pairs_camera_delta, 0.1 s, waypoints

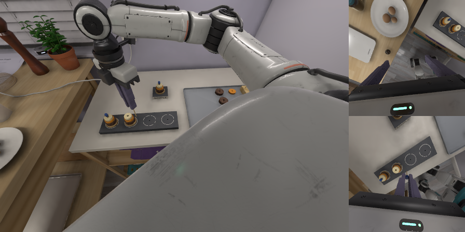R -164 -44 458, 1 60 80, 81 46 -35, 12. L -418 94 174, 0 60 80, 74 -54 40, 128. Base. Head -42 53. Camera 512, 0 -60 -80

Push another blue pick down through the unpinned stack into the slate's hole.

R: position x=-19 y=+4 z=+0 rotation rx=+0.0 ry=-0.8 rz=-0.4 grip=-4 | L: position x=+0 y=+0 z=+0 | base forward=+0 left=+0 turn_left=+0.0 | head pan=+0.1 tilt=+0.0
